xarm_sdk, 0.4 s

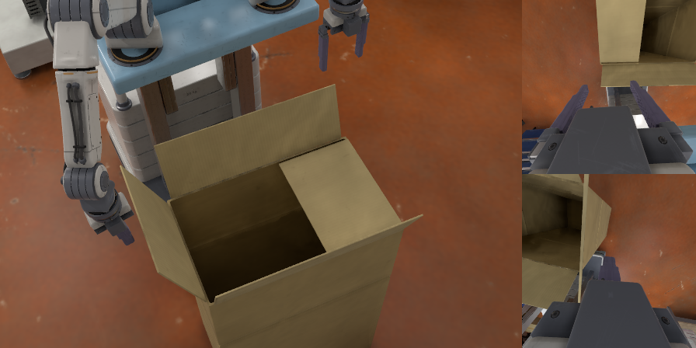R 687 -377 958, -4 11 -99, 4 -99 -11, 0. L 576 199 1114, 0 0 -100, 0 -100 0, 80. Camera 1426 -381 2109, -53 23 -81, 45 89 -4
right.set_servo_cartesian([686.6, -376.8, 958.1, -173.6, 1.8, 2.4])
right.set_gripper_position(0)
left.set_servo_cartesian([576.1, 198.9, 1113.6, 180.0, 0.0, 0.0])
left.set_gripper_position(850)

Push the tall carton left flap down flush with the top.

right.set_servo_cartesian([697.1, -373.0, 942.9, -173.6, 1.4, 2.4])
left.set_servo_cartesian([575.8, 199.0, 1113.8, 180.0, 0.0, 0.0])
